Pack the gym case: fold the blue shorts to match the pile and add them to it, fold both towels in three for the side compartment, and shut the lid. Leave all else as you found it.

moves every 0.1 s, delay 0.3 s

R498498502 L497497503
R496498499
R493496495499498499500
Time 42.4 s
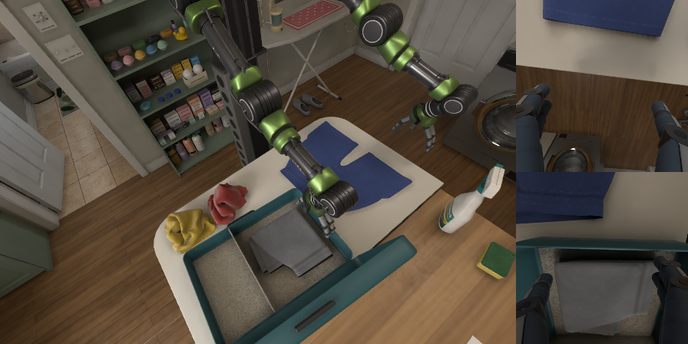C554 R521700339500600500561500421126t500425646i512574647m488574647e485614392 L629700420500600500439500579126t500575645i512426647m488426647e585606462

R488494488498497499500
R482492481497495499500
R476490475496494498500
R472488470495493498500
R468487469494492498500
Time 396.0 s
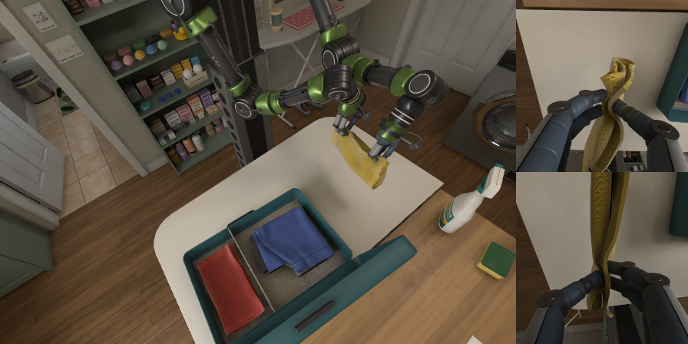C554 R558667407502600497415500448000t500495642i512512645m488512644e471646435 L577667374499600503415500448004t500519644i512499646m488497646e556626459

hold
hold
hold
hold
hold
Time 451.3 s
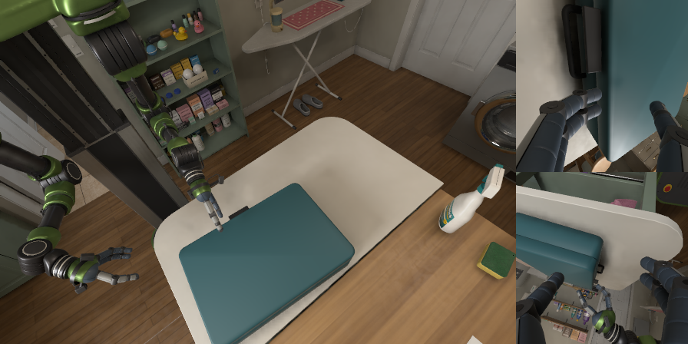C554 R373685301567570526438533571100t500441646i512557647m488558647e292663378 L438690341527585455534448421064t500572646i512491647m488492647e368658450

L500484499505502502500t500516499i500460498m500458498
L500483499505502502500t500514500
Rt500499500 L500484500505502502500t500510499m500485498
L501484500505502502500
L501483500505502502500
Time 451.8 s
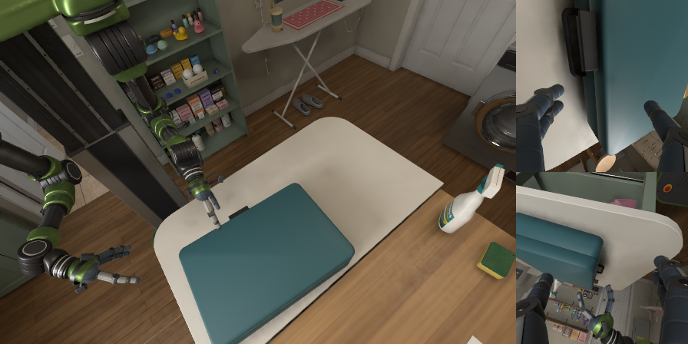C554 R373685301567570526438533571126t500425646i512574647m488574647e292663378 L438685340523588459533453418123t500572646i512432648m488431648e370660447

L500483500505502502500t500501500
L500483500505502503500i500499500
L501484499505502503500
L501484499505501502500
L501484499506502502500
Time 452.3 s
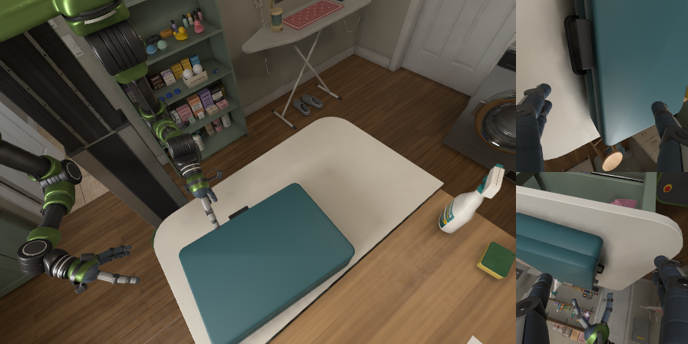C554 R373685301567570526438533571126t500425646i512574647m488574647e292663378 L438678340519592466531461414126t500575645i512427647m488426647e374663441

L501484500506502502500
L501484500505502502500
L501486500504501502500
L501488500504501502500
L501491500
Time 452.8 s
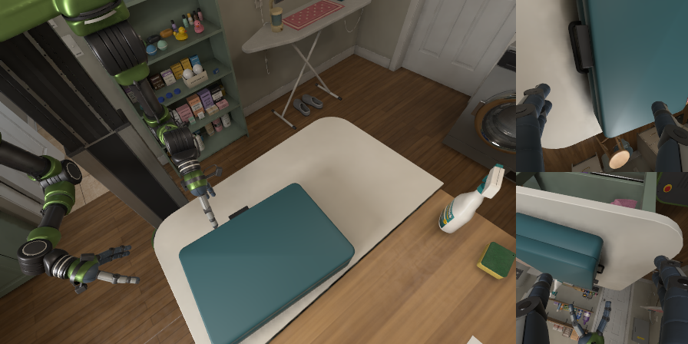C554 R373685301567570526438532571126t500425646i512574647m488574647e292663378 L439671340515595473530470410126t500575645i512426647m488426647e380666432

L500493500502501501500
hold
hold
hold
hold
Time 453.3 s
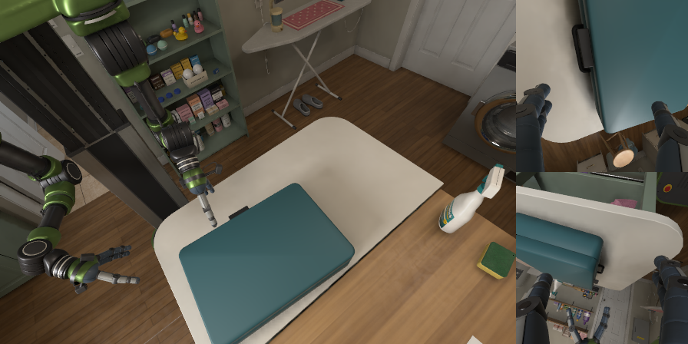C554 R373685301567570526438532571126t500425646i512574647m488574647e292663378 L439668340514596476530473408126t500575645i512426647m488426647e384667427

hold
hold
hold
hold
hold
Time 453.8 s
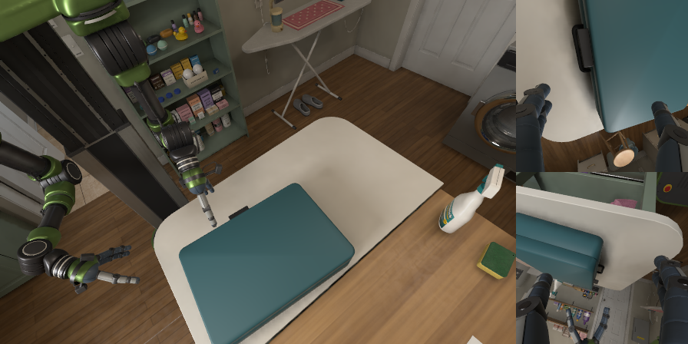C554 R373685301567570526438532571126t500425646i512574647m488574647e292663378 L439668340513596477529474408126t500575645i512426647m488426647e384667427

hold
hold
hold
hold
hold
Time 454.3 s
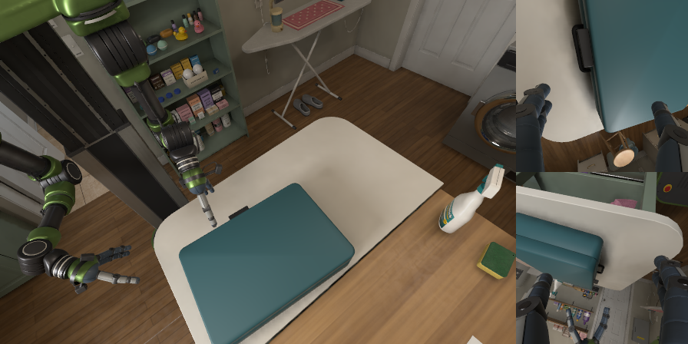C554 R373685301567570526438532571126t500425646i512574647m488574647e292663378 L439668340513596477529474408126t500575645i512426647m488426647e384667427

done
